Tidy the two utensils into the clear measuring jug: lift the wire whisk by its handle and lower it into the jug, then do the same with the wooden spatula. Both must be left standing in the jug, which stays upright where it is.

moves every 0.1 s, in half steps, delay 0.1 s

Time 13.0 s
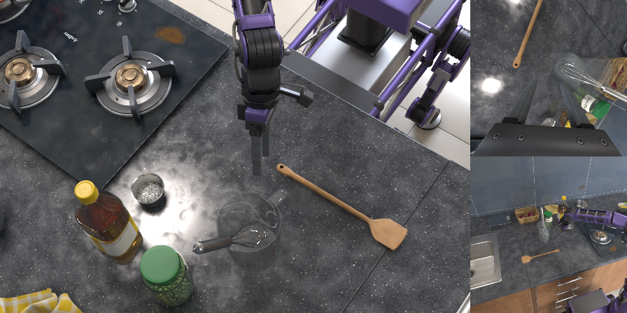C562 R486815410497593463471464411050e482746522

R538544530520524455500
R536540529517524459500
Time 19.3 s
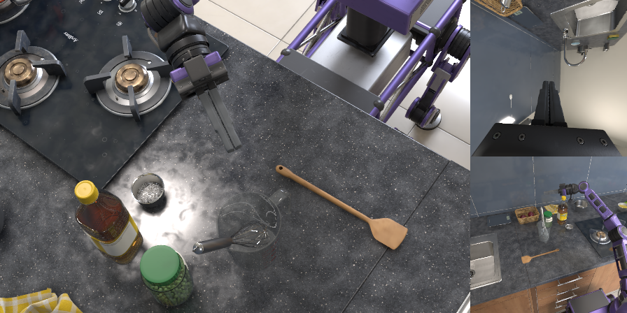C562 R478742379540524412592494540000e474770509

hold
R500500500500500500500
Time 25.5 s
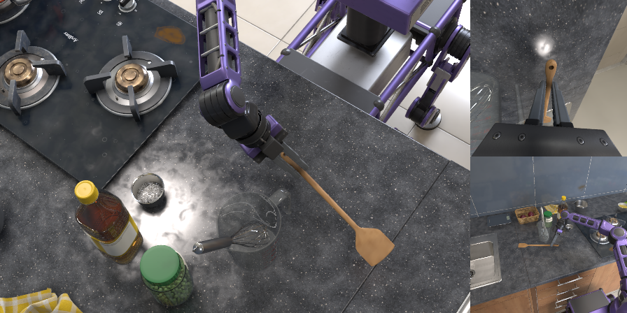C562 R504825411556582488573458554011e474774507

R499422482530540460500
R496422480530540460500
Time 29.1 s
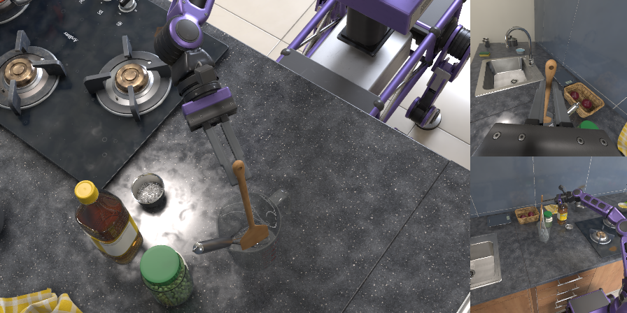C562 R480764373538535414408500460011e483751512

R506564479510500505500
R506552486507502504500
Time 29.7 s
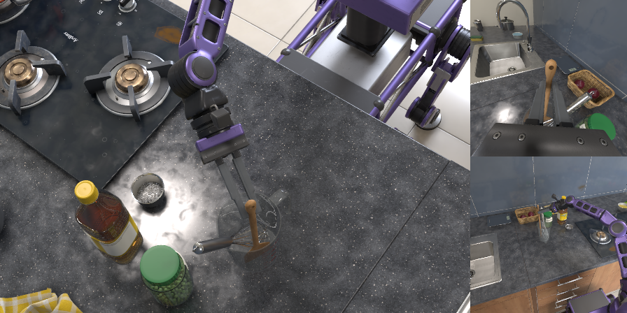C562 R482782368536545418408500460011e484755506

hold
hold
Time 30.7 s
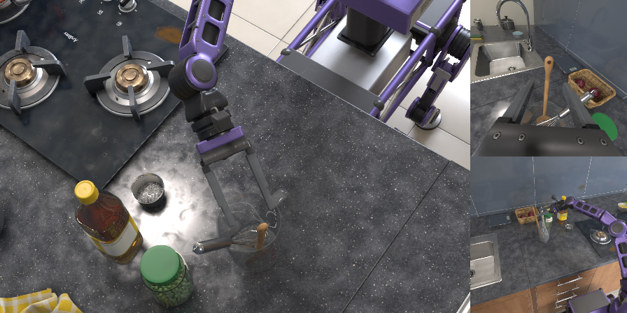C562 R482783368536545418408500460060e484756506

R499500502
R491500519
R484496538502500501500
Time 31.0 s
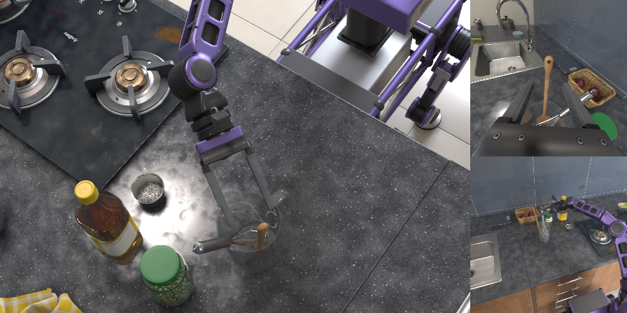C562 R482784369536545418408500460060e484756506

R475486557510500505500
R472480567519500509500
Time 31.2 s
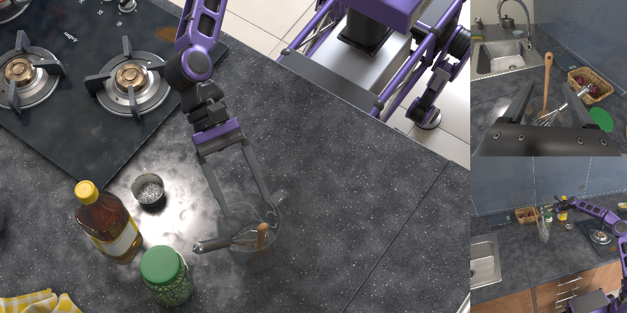C562 R480783374536546419408500460060e482754509

R471472571526500511500
R474466566531500512500
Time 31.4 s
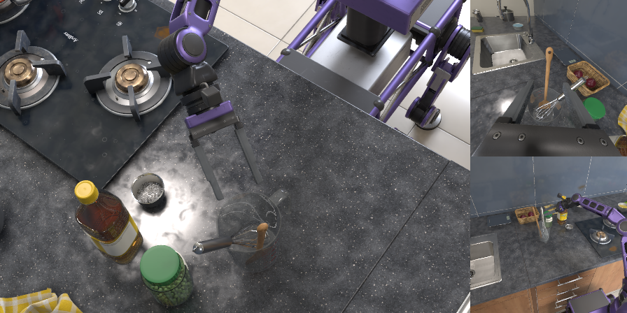C562 R477780382534554423408500460060e483749514

R476460561531500514500e524478495
R478460554531500514500e515496487
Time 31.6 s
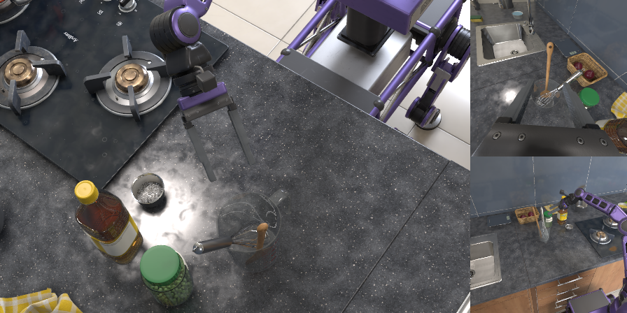C562 R474776389531564429408500460060e487744515

R482464545524500510500e509500487
R487466533514500504500
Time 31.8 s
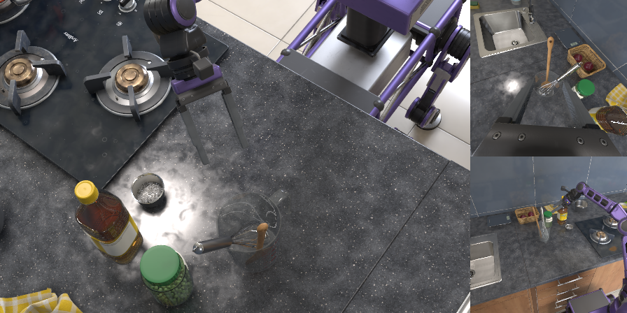C562 R471772394528572436408500460060e488744515

R491480519
hold
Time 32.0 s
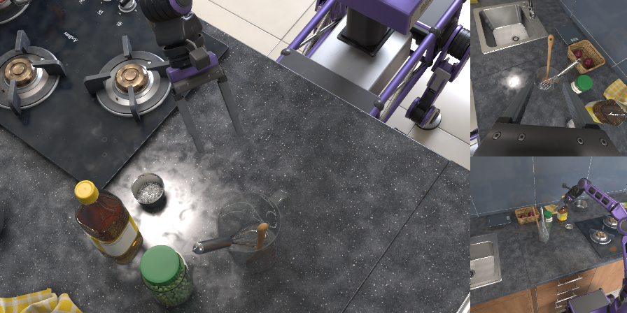C562 R470768397527575439408500460060e489743514

hold
hold
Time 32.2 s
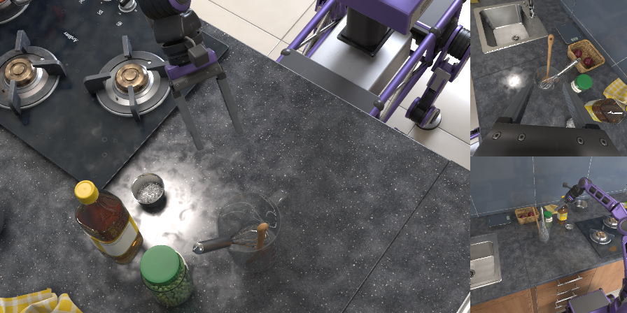C562 R470768398527575439408501460060e489743514

hold
hold
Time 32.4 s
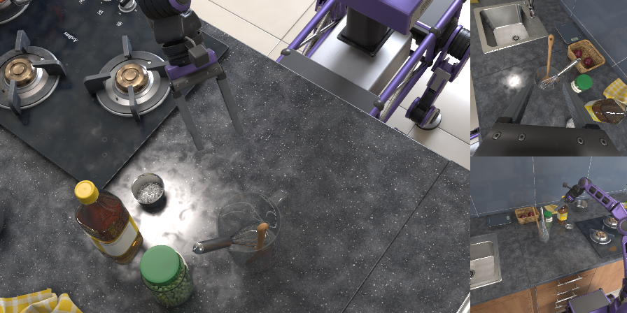C562 R470768398527575439408501460060e489743514

hold
hold
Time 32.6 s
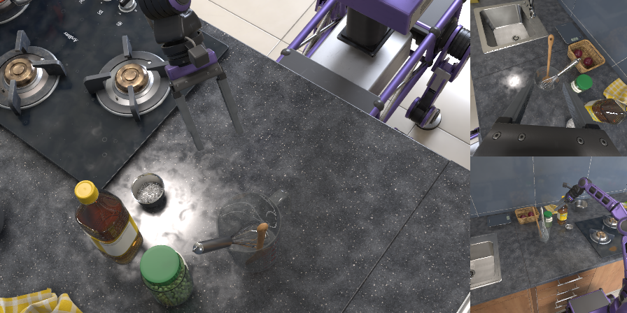C562 R470768398527575439408501460060e489743514

hold
hold
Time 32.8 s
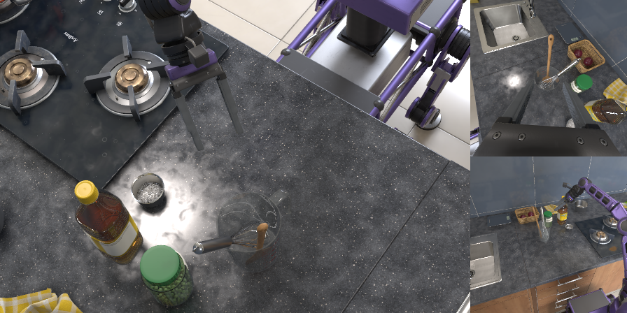C562 R470768398527575439408501460060e489743514

done
